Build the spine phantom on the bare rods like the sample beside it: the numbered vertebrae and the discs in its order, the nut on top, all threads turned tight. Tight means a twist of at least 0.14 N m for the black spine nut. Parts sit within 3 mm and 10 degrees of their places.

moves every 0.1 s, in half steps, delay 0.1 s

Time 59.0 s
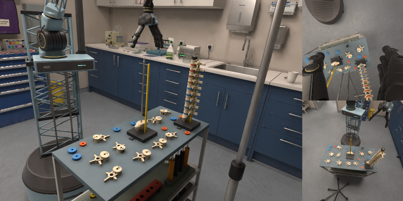C522 R493535565500600499587501550152t500408676i530590678m500590678r470590678e386424558

hold
Ri500503499r500503499
Ri500513494r500513494
Ri500520490r500520490
Ri500528483r500528483
Ri500521485r500521485
Ri500511491r500511491
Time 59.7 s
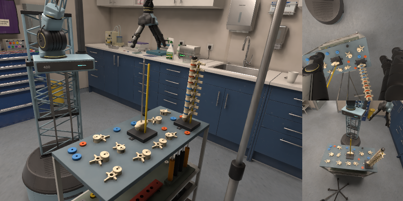C522 R493535565500600499587501550152t500407676i530619662m500590678r470619662e386424558

Ri500505496r500505496
hold
Ri500507494r500507494
R499500497t500504500m500497500
R496502492t500507500m500493500
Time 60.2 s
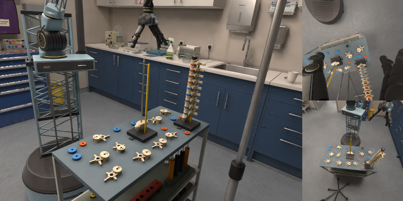C522 R493535565500600499587501550152t500408676i530623658m500589678r470623658e386424558

R491506482500498500500t500510500m500490500
R488508473498496499500t500510499m500490499
R481512460498490499500t500510499m500490499
R476514450497486497500t500508500m500490500
R470516442495480496500t500506500m500490500
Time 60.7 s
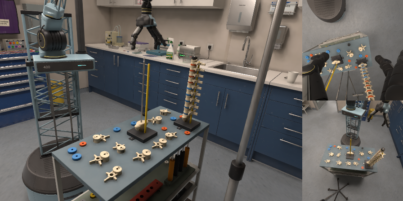C522 R490538557501600498583501555127t500423676i530625657m500573678r470625657e383423557

R467516439495472496500t500506500m500489500
R466514436494468494500t500507500m500489500
R465514434492466491500t500508500m500489500
R461512439492466491500t500508499m500489500
R460512441492466491500t500508499m500488500
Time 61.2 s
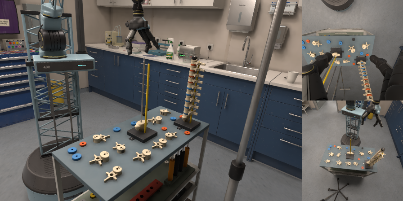C522 R480542541508600494565500576101t500433676i530625657m500556678r470625657e374420557

R463514440491466489500t500508499m500488497
R460514441492466487500t500509500m500488492
R458516442494466487500t500509500m500489487
R457520444494466487500t500510500m500490485
R461526445496464486500t500510500m500496493
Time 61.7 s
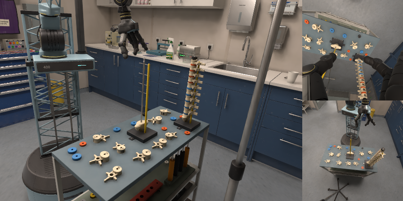C522 R470546526520598492539500592069t500445676i530625657m500537665r470625657e363418561

R464530448496464486500t500510495m500496495
R468538450497462489500t500511490
R472546455499462491500t500511485
R478552457498462493500t500510487
R481556460500462494500t500508497i500499501m500493498r500499501
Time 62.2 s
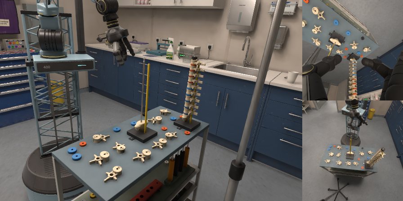C522 R463557514531595499506499600048t500462662i530625657m500533660r470625657e359419552

R487558462501462498500t500497503i500500499m500499500r500500499
R491560462500462500500t500498499m500501501
R496560459499464502500t500501497i500501499m500502500r500501499
R499560458499466504500t500504498i500501499m500493497r500501499
R500560456498472508500t500501498i500503497m500501500r500503497
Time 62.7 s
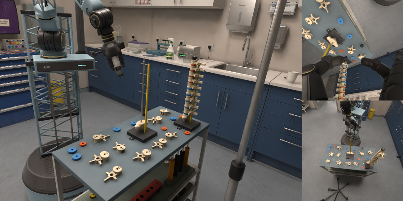C522 R461572504528595510472498596042t500465659i530621660m500530659r470621660e361429526

R500562454494482511500i500505496r500505496
R500562454493490515500i500505496r500505496
R500564456493496517500
R500568460493500517500
R500572468493502517500e572532485
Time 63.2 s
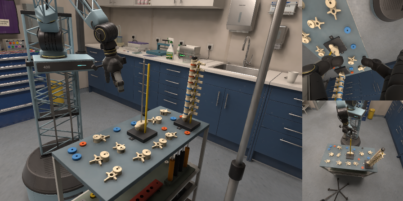C522 R460589493516598508463498593045t500464658i530623658m500532660r470624658e373439513

R499576477491502516500
R499578485491502514500i500502498
R499578489494502513500r500502498
R498576493494500511500
R499574496495500509500
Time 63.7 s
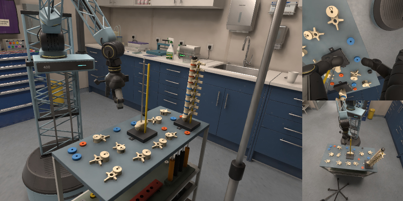C522 R460609488504600503464498593045t500464658i530623659m500532660r470623659e390449509

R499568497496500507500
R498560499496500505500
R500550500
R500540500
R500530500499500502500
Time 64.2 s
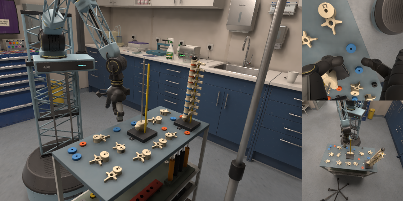C522 R460623488500600501464499593045t500464658i530623659m500532660r470623659e400458506

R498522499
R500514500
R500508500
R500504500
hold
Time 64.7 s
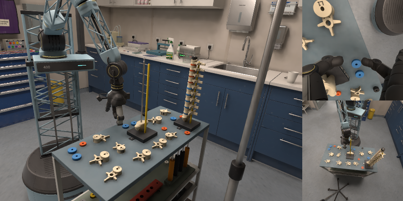C522 R460627488499600501464499593045t500464658i530623659m500532660r470623659e402460505

hold
hold
R501500503500502500500
R506500506500508500500
R515500513500516500500
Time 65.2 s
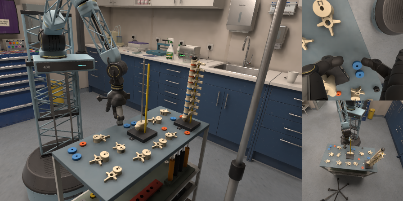C522 R460627488499600501466499594045t500464658i530623659m500532660r470623659e403460505

R529502526498530499500
R539502536498540499500
R544502539500542500500
R538502533500538500500
R526502525500528500500
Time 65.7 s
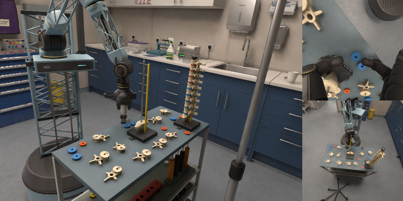C522 R469628496500600501497499600045t500464658i530623659m500532660r470623659e413460514

R516500516500518500500
R508500507500508500500
hold
hold
hold
R498512499
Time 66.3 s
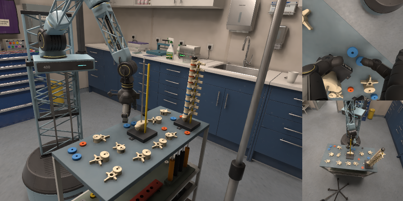C522 R472628498500600500505500600045t500464658i530623659m500532660r470623659e415460516

R500528500
R500542500
R500544500
R497536501
R500522500
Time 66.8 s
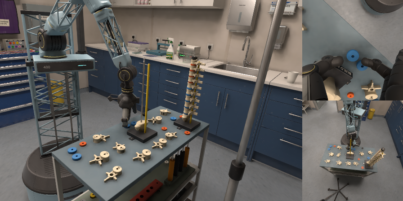C522 R471636498500600501505499600045t500464658i530623659m500532660r470623659e420467514

R500510500
hold
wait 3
Ri500502498m500498500r500502498
Rt500503500m500495500
Rt500507500m500492500
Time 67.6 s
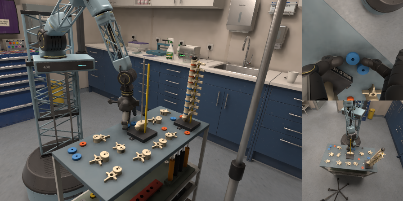C522 R472638498500600500505500600044t500465658i530622659m500532660r470622659e420468513

Rt500510500m500490500
Rt500511500m500495500
Rt500503500m500495500
Rt500498499i500502498m500497498r500502498
Rt500499498i500499501m500493497r500499501
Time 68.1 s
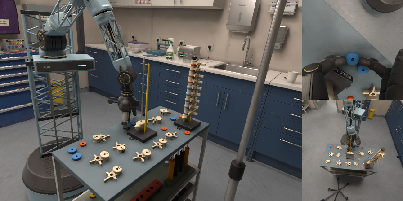C522 R472638498500600500505500600030t500472659i530622659m500525661r470622660e420467513

Ri500495504r500495504
Rt500503498i500493505m500494498r500493505
Ri500493505r500493505
R500498500t500505499i500492506r500492505
Ri500492505r500492505
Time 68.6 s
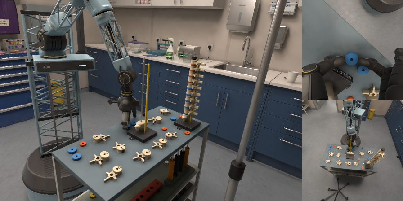C522 R472638498500600500505500600030t500470658i530614666m500523660r470614666e420467513

R500496500i500493505r500492505
R498494499t500504498r500492505
R498488499i500496502r500493504
R499480502i500499500
R499470502e491478514
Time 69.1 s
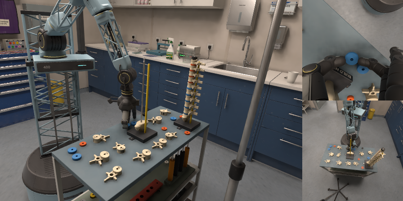C522 R471636498500600500505500600030t500470658i530604672m500523660r470602673e419466514

R500460500i500497501e486472517
R500460500e484474512
R501470498i500495502e486482506
R501484498e492490504
Re497498501
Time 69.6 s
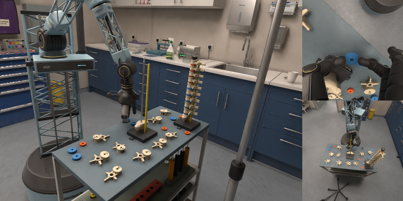C522 R471628498500600500505500600030t500470658i530600673m500523660r470601674e416460517

hold
hold
R500488500500504500500
R497472501500510500500
R494446500499522497500
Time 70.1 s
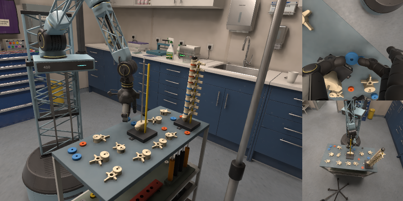C522 R471626498500600500508500600030t500470658i530599674m500523660r470601674e415458518

R489424501498536493500
R483406501497546491500
R475398500496552486500
R468396500495550484500
R463396503491544482500
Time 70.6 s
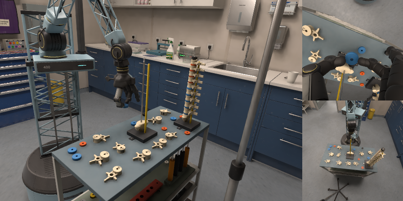C522 R467602498510599495546500589030t500470658i530599674m500523660r470601674e400440531

R463394503489526482500
R462394500489510482500
R459392495488502484500
R462388494490500486500
R472384497492500491500
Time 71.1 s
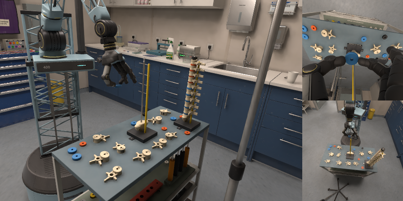C522 R457575498525596483557500582030t500470658i530599674m500523660r470601674e376423550

R477384493495500496500
R491382489499500502500
R504382487504500506500
R523384482509500511500
R539390477512500516500
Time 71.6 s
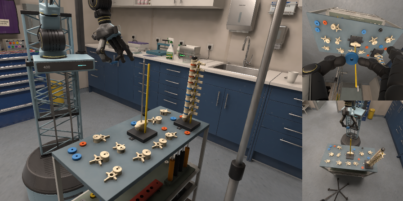C522 R455544495523596484557500582030t500470658i530599674m500523660r470601674e361417564

R563402474514500521500
R581418471517500524500
R593450471517500524500
R595484472514500521500
R578520479511500518500
